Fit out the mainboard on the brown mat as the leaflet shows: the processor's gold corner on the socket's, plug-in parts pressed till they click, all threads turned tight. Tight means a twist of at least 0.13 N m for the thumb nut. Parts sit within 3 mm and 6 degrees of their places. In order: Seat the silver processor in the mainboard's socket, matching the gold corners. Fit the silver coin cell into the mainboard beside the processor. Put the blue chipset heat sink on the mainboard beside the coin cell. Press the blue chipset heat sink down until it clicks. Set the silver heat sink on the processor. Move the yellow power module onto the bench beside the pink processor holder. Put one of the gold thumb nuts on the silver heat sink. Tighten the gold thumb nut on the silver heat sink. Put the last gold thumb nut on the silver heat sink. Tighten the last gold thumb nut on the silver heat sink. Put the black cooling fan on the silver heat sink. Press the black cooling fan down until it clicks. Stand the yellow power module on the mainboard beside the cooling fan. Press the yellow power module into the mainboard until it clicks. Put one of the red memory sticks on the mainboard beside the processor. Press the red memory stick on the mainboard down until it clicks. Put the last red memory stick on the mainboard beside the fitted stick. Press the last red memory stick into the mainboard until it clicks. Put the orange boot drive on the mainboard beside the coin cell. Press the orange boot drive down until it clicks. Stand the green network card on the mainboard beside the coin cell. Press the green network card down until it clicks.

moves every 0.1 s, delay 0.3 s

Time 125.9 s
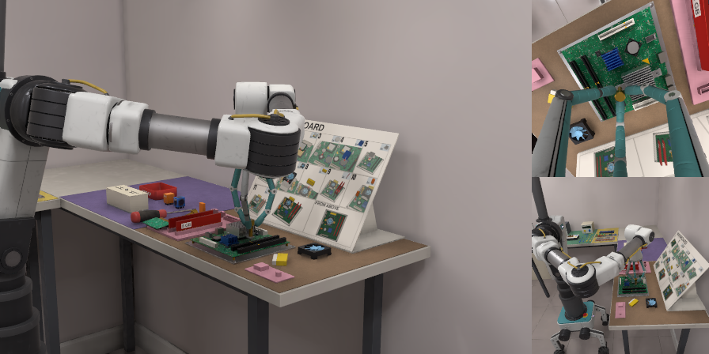C513 R493623644500600500524500597016t500486700i512507699m488507700e503562557

R499498500500503500500t500520492i476486489m526485488
R499498500500522500500e500498499
R499498501500543500500
R498498501500561500500i476487489m525484488
R498498501500569500500
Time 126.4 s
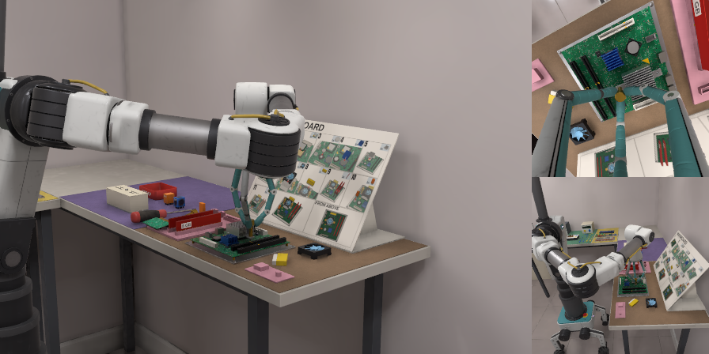C513 R493623644500600500525500597012t500488698i511506698m489507699e503562557

R498498500500572500500
R498498500500573500500t500522491i472485486m528481485
R498498500500574500500t500525490i469483484m531479483
R498498501500574500500t500523491i471484486m529480485
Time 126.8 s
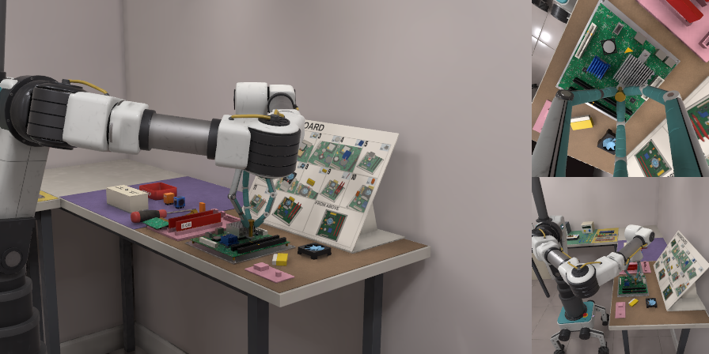C513 R493623644500600500577500564012t500487698i511506698m490507699e503562557

R498498501500574500500t500518493i476487489m524483488e500501499
R498498501500574500500
R498498501500574500500t500521491i472485486m528480485
R499498500500574500500t500524490i469483484m531478483
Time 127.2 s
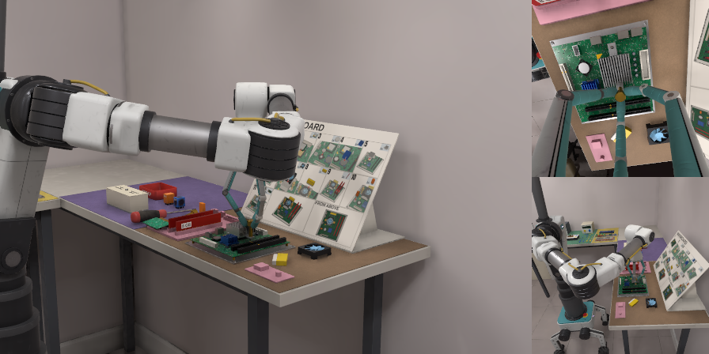C513 R493623644500600500599500489012t500488698i511506698m490507699e503564557

R499498500500574500500t500527489i466481482m534476480
R499498500500574500500
R498498500500574500500t500520493i474486488m526481487
R498498500500574500500t500518494i476487489m524482488
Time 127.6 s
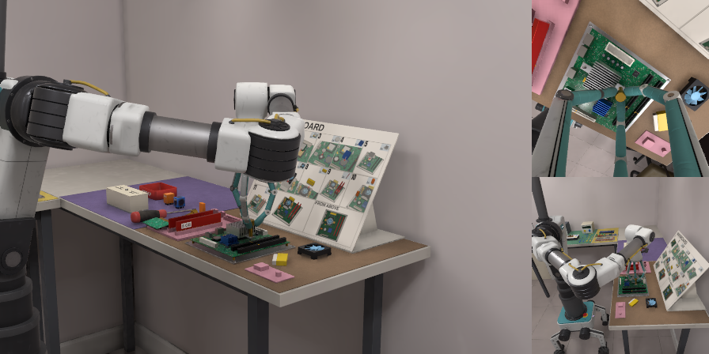C513 R493624644500600500561500421012t500488698i510506698m490507699e503564557

R498498501500574499500
R498498501500570500500
R498498501500552500500
Rt500521491i472485486m527480485
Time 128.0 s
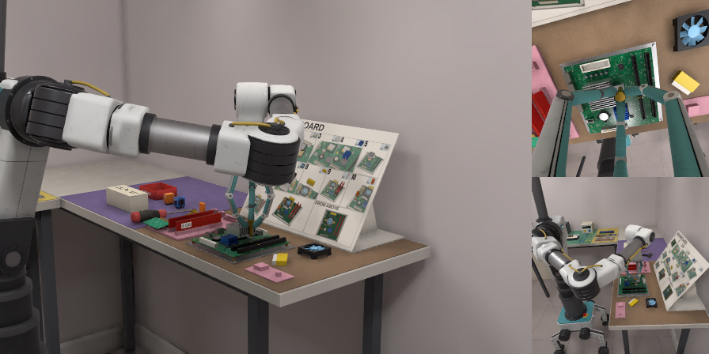C513 R493623644500600500486500401012t500488698i511506698m490507699e502566557

Rt500524490i468483484m530478483
Rt500527488i465481481m534476480
hold
Rm533476480
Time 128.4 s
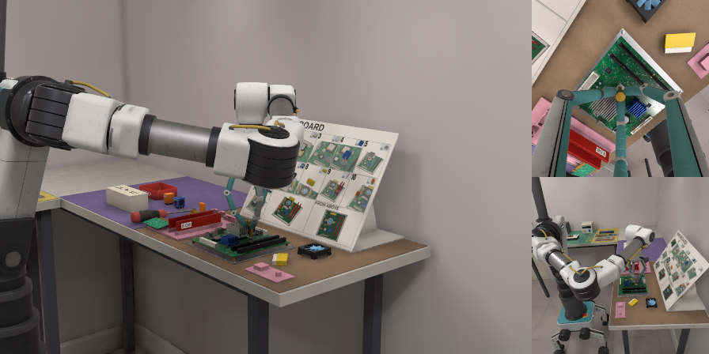C513 R493624644500600500437500422012t500488698i511506698m490507699e502567558

R499497500500502500500
R499497500500511500500
R499497500500522500500
R498498500500531499500t500519493i473487488m525480487e500499498
R498498501500535499500t500518494i475488489m523481488
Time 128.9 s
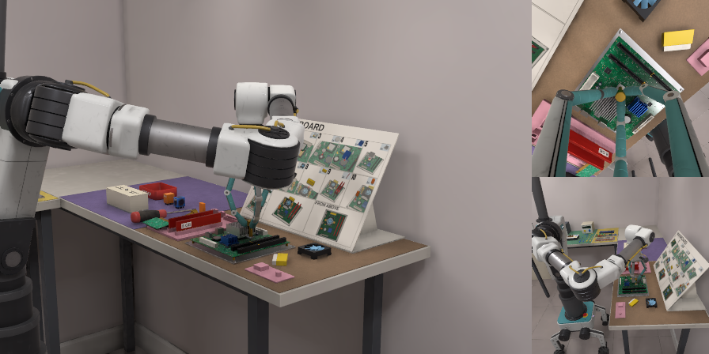C513 R493624644500600500435500424011t500488698i511506698m490507699e502567558

R498498501500536500500
R499498501500535500500
R499498501500531500500t500520492i473487487m524480486
R499498500500527500500t500523491i469485485m528478484
